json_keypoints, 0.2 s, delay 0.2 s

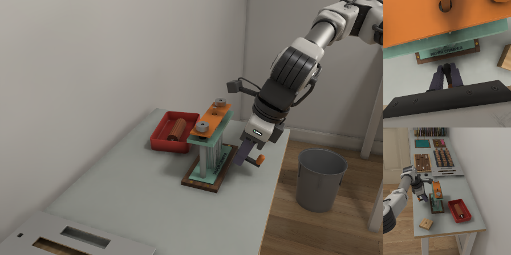R 664 172 46, 37 6 -93, 17 -99 0, 18. Base. Camera 449 726 451, 46 -74 -49, -86 -51 -2
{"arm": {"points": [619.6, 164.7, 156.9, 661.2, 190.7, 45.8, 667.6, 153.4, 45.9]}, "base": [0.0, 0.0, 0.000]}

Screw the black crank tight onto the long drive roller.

{"arm": {"points": [652.6, 143.6, 253.3, 672.2, 176.4, 139.0, 686.1, 161.8, 139.0]}, "base": [0.0, -0.1, 0.000]}
